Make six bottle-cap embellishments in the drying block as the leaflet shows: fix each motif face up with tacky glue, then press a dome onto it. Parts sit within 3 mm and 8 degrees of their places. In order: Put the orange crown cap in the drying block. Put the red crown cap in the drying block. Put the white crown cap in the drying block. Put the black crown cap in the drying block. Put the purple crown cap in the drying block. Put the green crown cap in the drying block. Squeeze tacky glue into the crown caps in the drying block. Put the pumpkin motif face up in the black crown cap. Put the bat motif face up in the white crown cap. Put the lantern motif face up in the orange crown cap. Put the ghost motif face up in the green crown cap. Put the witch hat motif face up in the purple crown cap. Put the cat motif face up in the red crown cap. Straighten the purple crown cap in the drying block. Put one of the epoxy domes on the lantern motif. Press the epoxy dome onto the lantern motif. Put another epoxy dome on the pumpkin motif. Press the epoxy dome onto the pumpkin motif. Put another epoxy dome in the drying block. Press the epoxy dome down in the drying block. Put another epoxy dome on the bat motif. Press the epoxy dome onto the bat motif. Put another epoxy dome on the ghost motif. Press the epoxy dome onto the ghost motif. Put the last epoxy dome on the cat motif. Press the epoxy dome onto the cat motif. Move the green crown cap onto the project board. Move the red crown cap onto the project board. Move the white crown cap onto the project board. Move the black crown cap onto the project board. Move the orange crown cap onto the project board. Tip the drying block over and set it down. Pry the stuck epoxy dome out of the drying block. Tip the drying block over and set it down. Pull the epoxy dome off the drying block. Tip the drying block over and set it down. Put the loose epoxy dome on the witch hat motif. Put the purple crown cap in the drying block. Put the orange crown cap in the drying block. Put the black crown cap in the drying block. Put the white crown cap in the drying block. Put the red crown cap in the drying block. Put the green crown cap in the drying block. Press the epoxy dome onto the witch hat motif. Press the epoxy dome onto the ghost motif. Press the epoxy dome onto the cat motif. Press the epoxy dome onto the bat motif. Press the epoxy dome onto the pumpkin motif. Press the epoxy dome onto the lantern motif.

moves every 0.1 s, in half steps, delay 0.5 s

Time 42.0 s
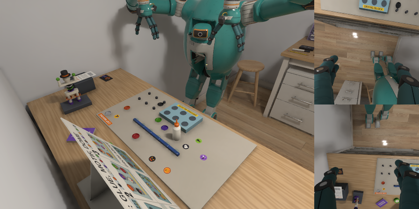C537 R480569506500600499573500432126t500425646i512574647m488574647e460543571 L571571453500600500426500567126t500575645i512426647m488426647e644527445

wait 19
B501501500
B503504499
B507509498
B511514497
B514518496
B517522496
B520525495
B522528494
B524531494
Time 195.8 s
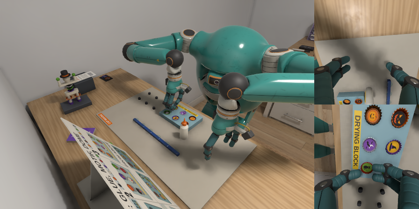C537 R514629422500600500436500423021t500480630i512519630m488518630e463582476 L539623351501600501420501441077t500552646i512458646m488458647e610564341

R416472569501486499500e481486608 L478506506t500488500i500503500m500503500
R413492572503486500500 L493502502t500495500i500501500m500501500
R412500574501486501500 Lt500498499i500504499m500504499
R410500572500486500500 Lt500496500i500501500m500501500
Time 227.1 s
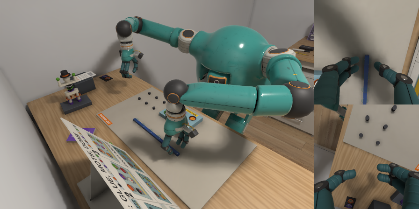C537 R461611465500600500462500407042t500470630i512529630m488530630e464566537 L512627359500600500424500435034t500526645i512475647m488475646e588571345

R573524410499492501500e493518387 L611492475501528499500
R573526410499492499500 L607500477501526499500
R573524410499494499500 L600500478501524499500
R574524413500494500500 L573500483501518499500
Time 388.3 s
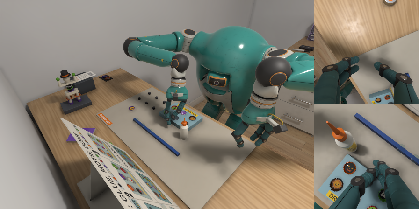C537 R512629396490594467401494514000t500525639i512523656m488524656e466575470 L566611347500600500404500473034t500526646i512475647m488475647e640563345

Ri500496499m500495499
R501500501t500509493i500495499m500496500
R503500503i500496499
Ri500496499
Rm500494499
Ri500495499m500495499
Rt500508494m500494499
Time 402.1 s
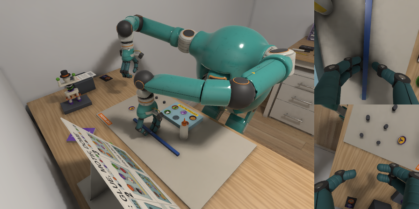C537 R460611468500600500461499408042t500470629i512529630m488529630e467564541 L485635387500600499426500433022t500519644i512480646m488480646e557579364

Lm500503500
hold
Lt500497499i500502500
L500492500
L500476500m500503499
L507462504t500497499i500503499
L520458513
L543468530e525476479
L571484547e534482469
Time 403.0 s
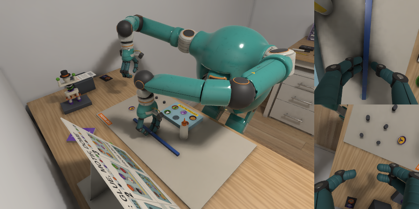C537 R460611468500600500461499408042t500470629i512529630m488529630e467564541 L485634387500600499426500433019t500518645i512482646m488482646e557578364

L588496561501500499500i500502500
L597502566
L597500566
L596502565
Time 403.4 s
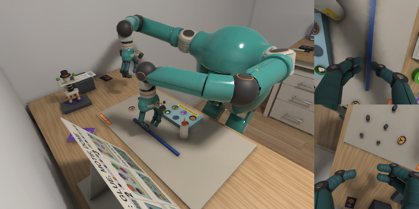C537 R460611468500600499461499408042t500470629i512529630m488529630e467564541 L490626390499600499426499433018t500517645i512483646m488482646e559573362

L577502553
L554502536
L530500520
hold
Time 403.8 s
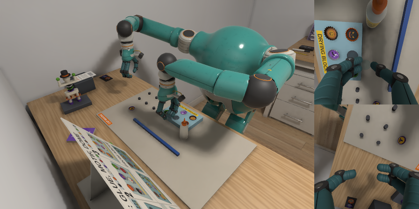C537 R460611468500600499461499408042t500470629i512529630m488529630e467564541 L510626404499600499426499433018t500517645i512483646m488482646e567572355

hold
L499500501
hold
L500504500
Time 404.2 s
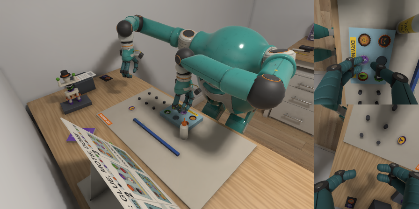C537 R460611468500600500461499408042t500470629i512529630m488529630e467564541 L522626412499600499426499433018t500517645i512483646m488482646e569571354

L499512499501500499500
L497516497
L499514499
L500508500
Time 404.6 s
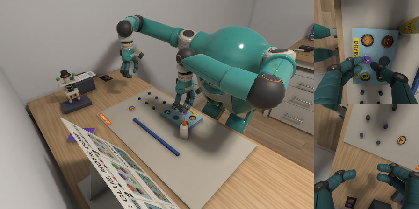C537 R460611468500600500461499408042t500470629i512529630m488529630e466564541 L523626413500600500426499433018t500517645i512483646m488482646e569571354

hold
hold
Lm500501500
Lt500499500i500501500
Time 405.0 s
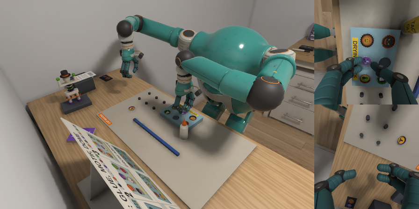C537 R460611468500600500461499408042t500470629i512529630m488529630e466564541 L522629412500600500426500433018t500517645i512483646m488482646e569573354

Lt500501500i500499500m500499500
Lt500502500i500498500m500498500
Lt500504500i500496500m500496500
Lt500505500i500495500m500495500
Lt500506500i500494500m500495500
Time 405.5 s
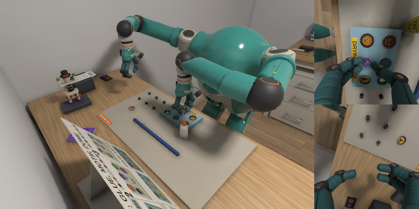C537 R460611468500600500461499408042t500470629i512529630m488529630e466564541 L522629412500600500426500433018t500518645i512483646m488482646e569573354

hold
hold
hold
hold
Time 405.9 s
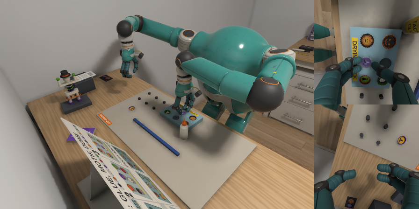C537 R460611468500600500461499408042t500470629i512529630m488529630e466564541 L522629412500600500426500433025t500521645i512479647m488479646e569573354

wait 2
L500496500
L501492501
L509488508505500494500
L516488515512500487500
L520494519514500485500
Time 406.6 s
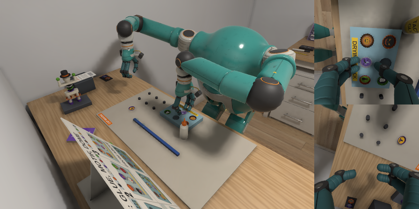C537 R460611468500600500461499408042t500470629i512529630m488529630e466564541 L522629412500600500426500433033t500526645i512475647m488475646e569573354

L520502519512500484500
L513510512
L504516504503500497500
L501518501
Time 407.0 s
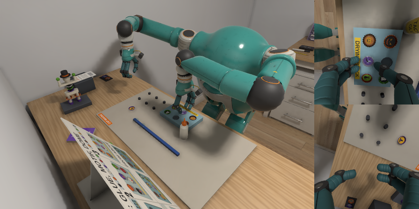C537 R460611468500600500461499408042t500470629i512529630m488529630e466564541 L524627414505600505426507433033t500526645i512475647m488475646e569573354

L500514500
L501514501t500502501
Lt500503502
hold
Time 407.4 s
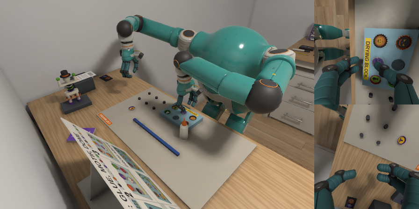C537 R460611468500600500461499408042t500470629i512529630m488529630e466564541 L527629417512599510427516434033t500526645i512475647m488475646e569576354

Lt500504503
Lt500505503
Lt500506503
hold
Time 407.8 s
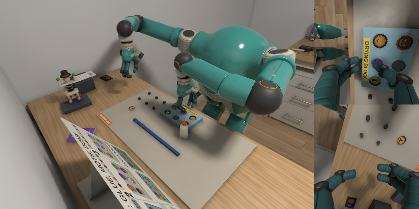C537 R460611468500600500461499408042t500470629i512529630m488529630e466564541 L527629417511599510427514433031t500523644i512475647m488475646e569576354

Lt500507502
L501512501
L501506501
L501498501t500507502
L500488500t500507502
L499480499
L499482499t500499500
L499488499t500496499
